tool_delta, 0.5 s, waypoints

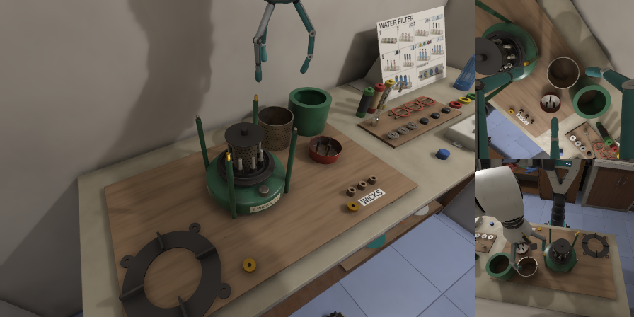R 84 245 589, -1 100 0, 65 1 76, 123, tips 0 -68 200, 59 34 200, -59 34 200. Camera 1322, -3 69 72, 100 5 0

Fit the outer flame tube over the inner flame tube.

R505529630499498536501t500499500i501501500m500500500
